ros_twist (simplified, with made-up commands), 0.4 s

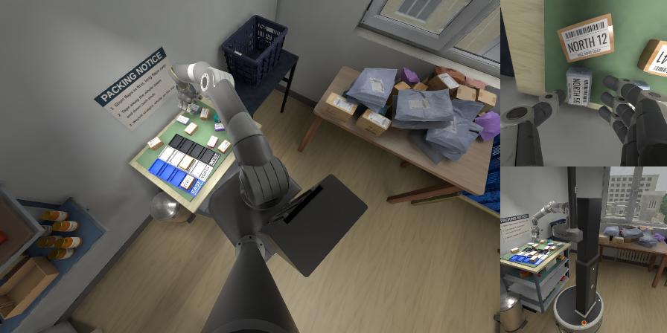R 837 -107 83, 17 -2 -99, -40 91 -9, 59, tips 0 -42 176, 30 40 178, 0 40 178, -30 40 178. Base. Camera -17 120 982, 27 -24 -93, -66 -75 0

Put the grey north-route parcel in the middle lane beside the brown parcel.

twist: {linear: {x: 0.024, y: -0.022, z: -0.011}, angular: {x: 0.00, y: -0.01, z: 0.00}}
gripper: {position: 0.059}
thumb: {thumb_x: 0.000, thumb_y: 0.000, thumb_z: 0.000}
index: {index_x: 0.000, index_y: 0.000, index_z: 0.000}
middle: {middle_x: 0.000, middle_y: 0.000, middle_z: 0.000}
ring: {ring_x: 0.000, ring_y: 0.000, ring_z: 0.000}
cmd_vel: {linear: {x: 0.000, y: 0.000}, angular: {z: 0.000}}
